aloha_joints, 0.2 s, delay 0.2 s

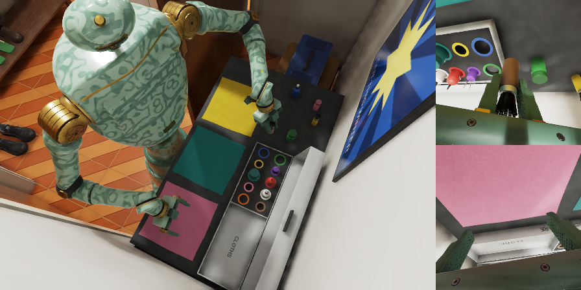R joints -3 31 -22 116 46 -83 33, 379 -218 92, 44 18 -88, -38 92 -1, 110. L joints 20 57 -43 116 61 -81 65, 416 297 145, 40 -5 -91, 11 99 -1, 25. Torso joints 505. Base. Camera 635 -207 1299, -27 24 -93, 75 66 -5
[0.357, 0.991, -0.745, 2.024, 1.069, -1.421, 1.129, 0.23, -0.056, 0.546, -0.382, 2.030, 0.803, -1.447, 0.578, 1.00, 0.505, 0.000, 0.000, 0.000]

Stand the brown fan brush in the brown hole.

[0.560, 0.723, -0.852, 1.872, 1.092, -1.596, 1.139, 0.19, -0.056, 0.547, -0.381, 2.034, 0.805, -1.449, 0.580, 1.00, 0.504, 0.000, 0.000, 0.000]
